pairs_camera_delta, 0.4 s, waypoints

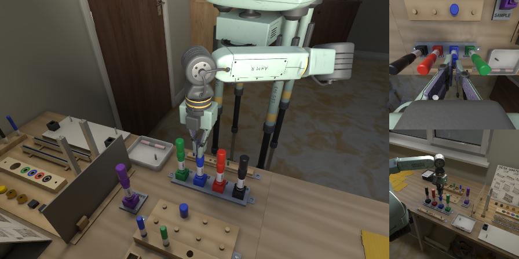R 12 53 655, 2 78 62, -92 -22 31, 5. Base. Camera 1355, -2 -78 -62

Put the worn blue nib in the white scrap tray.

position x=-2 y=-17 z=-10 grip=-5
